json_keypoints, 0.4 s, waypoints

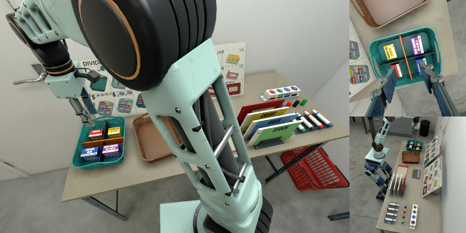R 376 397 219, 0 1 -100, -100 -10 0, 49. Base. Camera -2 128 615, 66 -6 -75, -9 -100 0
{"arm": {"points": [376.2, 395.7, 338.6, 410.5, 399.9, 218.6, 341.6, 393.3, 218.6]}, "base": [0.0, 0.0, 0.000]}

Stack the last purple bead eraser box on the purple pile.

{"done": true}
